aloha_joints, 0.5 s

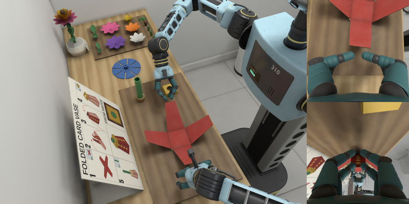R joints 104 78 -117 119 118 -52 -148, 410 -188 92, 6 62 -79, -100 10 0, 9, tips 18 -13 131, 19 13 131, -19 13 131, -19 -13 131. L joints 85 61 -96 107 -70 63 -140, 443 156 70, -5 -50 -87, -100 -2 7, 13, tips 19 14 109, 19 -14 109, -19 -62 128, -19 63 128. Torso joints 600. Base. Camera 622 430 882, -14 -60 -78, -95 31 -7
[1.484, 1.071, -1.670, 1.870, -1.222, 1.100, -2.439, 0.11, 0.019, 0.014, 0.109, 0.019, -0.014, 0.109, -0.019, -0.062, 0.128, -0.019, 0.063, 0.128, 1.819, 1.356, -2.042, 2.084, 2.065, -0.903, -2.576, 0.08, 0.018, -0.013, 0.131, 0.019, 0.013, 0.131, -0.019, 0.013, 0.131, -0.019, -0.013, 0.131, 0.600, 0.000, 0.000, 0.000]

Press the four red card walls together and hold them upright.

[1.470, 1.055, -1.715, 1.855, -1.238, 1.049, -2.558, 0.12, 0.019, 0.015, 0.109, 0.019, -0.015, 0.108, -0.019, -0.072, 0.126, -0.019, 0.073, 0.126, 1.840, 1.319, -2.121, 2.076, 2.063, -0.838, -2.588, 0.09, 0.018, -0.012, 0.130, 0.019, 0.013, 0.131, -0.019, 0.013, 0.131, -0.019, -0.013, 0.131, 0.600, 0.000, 0.000, 0.000]
